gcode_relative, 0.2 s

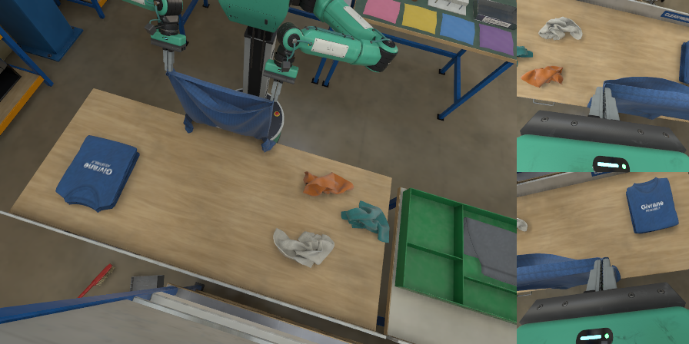R 592 -190 1328, 48 0 -88, 0 -100 0, 3. L 592 221 1329, 49 0 -87, 0 -100 0, 3. Base. Camera 1220 277 2123, -38 -4 -93, -28 96 8

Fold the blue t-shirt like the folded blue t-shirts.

T1 G91 G1 X23.7 Y-0.7 Z-26.4 A0.2 B-0.8 C0.0 S5.5
T2 G91 G1 X23.6 Y-0.1 Z-25.7 A-0.1 B-0.3 C0.0 S5.4
